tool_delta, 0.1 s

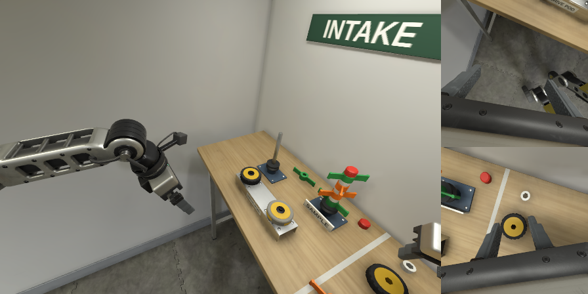R 389 378 132, 19 94 28, 82 0 -57, 46. L -108 378 297, 29 94 18, 54 0 -84, 110. Base. Camera 1340, 0 61 80, 100 0 0

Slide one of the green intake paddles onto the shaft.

R500500500500500500500 L500500500 B499500499
